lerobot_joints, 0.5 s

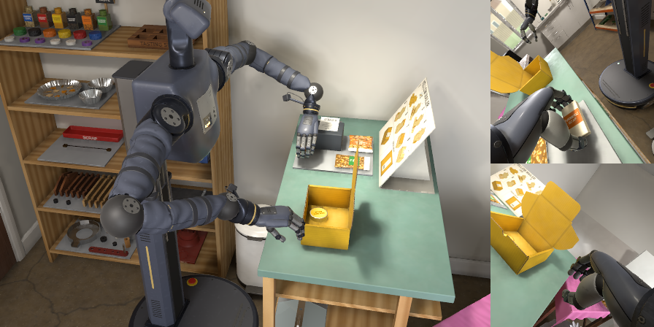R joints 49 82 -87 137 -12 -33 85, 429 -221 982, 38 17 -91, 82 38 42, 30, tips 15 24 124, 21 69 125, 4 69 125, -13 70 121, -27 71 109. L joints -6 79 -17 101 114 -65 -91, 351 385 897, 0 -1 -100, 0 100 -1, 71, tips 15 -5 125, 21 -90 126, 4 -90 125, -13 -90 122, -27 -88 109. Torso joints 775. Base. Camera 648 -1350 1951, -25 81 -54, 96 28 -2
{"right_j1.pos": 48.8, "right_j2.pos": 82.4, "right_j3.pos": -86.7, "right_j4.pos": 137.0, "right_j5.pos": -12.2, "right_j6.pos": -33.4, "right_j7.pos": 84.8, "right_grip.pos": 31, "right_thumb_x.pos": 15.1, "right_thumb_y.pos": 24.3, "right_thumb_z.pos": 124.4, "right_index_x.pos": 20.9, "right_index_y.pos": 69.5, "right_index_z.pos": 125.3, "right_middle_x.pos": 4.0, "right_middle_y.pos": 69.4, "right_middle_z.pos": 125.0, "right_ring_x.pos": -12.7, "right_ring_y.pos": 69.8, "right_ring_z.pos": 121.4, "right_little_x.pos": -27.5, "right_little_y.pos": 71.5, "right_little_z.pos": 109.2, "left_j1.pos": -6.0, "left_j2.pos": 78.7, "left_j3.pos": -17.2, "left_j4.pos": 101.0, "left_j5.pos": 114.2, "left_j6.pos": -65.2, "left_j7.pos": -90.9, "left_grip.pos": 73, "left_thumb_x.pos": 15.1, "left_thumb_y.pos": -4.6, "left_thumb_z.pos": 124.8, "left_index_x.pos": 21.0, "left_index_y.pos": -89.8, "left_index_z.pos": 125.6, "left_middle_x.pos": 3.9, "left_middle_y.pos": -90.4, "left_middle_z.pos": 125.3, "left_ring_x.pos": -12.8, "left_ring_y.pos": -90.1, "left_ring_z.pos": 121.9, "left_little_x.pos": -27.2, "left_little_y.pos": -87.6, "left_little_z.pos": 109.2, "t1.pos": 775.0, "forward.pos": 0.0, "left.pos": 0.0, "turn_left.pos": 0.0}

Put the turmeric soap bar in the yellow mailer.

{"right_j1.pos": 48.9, "right_j2.pos": 82.3, "right_j3.pos": -86.7, "right_j4.pos": 137.0, "right_j5.pos": -12.0, "right_j6.pos": -33.5, "right_j7.pos": 84.6, "right_grip.pos": 31, "right_thumb_x.pos": 14.8, "right_thumb_y.pos": 23.5, "right_thumb_z.pos": 124.5, "right_index_x.pos": 20.9, "right_index_y.pos": 69.3, "right_index_z.pos": 125.2, "right_middle_x.pos": 4.0, "right_middle_y.pos": 69.4, "right_middle_z.pos": 125.0, "right_ring_x.pos": -12.8, "right_ring_y.pos": 69.9, "right_ring_z.pos": 121.4, "right_little_x.pos": -27.6, "right_little_y.pos": 71.1, "right_little_z.pos": 108.9, "left_j1.pos": 2.6, "left_j2.pos": 78.4, "left_j3.pos": -12.3, "left_j4.pos": 108.4, "left_j5.pos": 113.1, "left_j6.pos": -73.1, "left_j7.pos": -76.0, "left_grip.pos": 58, "left_thumb_x.pos": 15.1, "left_thumb_y.pos": -18.5, "left_thumb_z.pos": 125.1, "left_index_x.pos": 20.8, "left_index_y.pos": -81.2, "left_index_z.pos": 125.8, "left_middle_x.pos": 3.9, "left_middle_y.pos": -86.9, "left_middle_z.pos": 125.2, "left_ring_x.pos": -12.6, "left_ring_y.pos": -88.6, "left_ring_z.pos": 121.9, "left_little_x.pos": -27.8, "left_little_y.pos": -88.0, "left_little_z.pos": 109.5, "t1.pos": 774.9, "forward.pos": 0.0, "left.pos": 0.0, "turn_left.pos": 0.0}
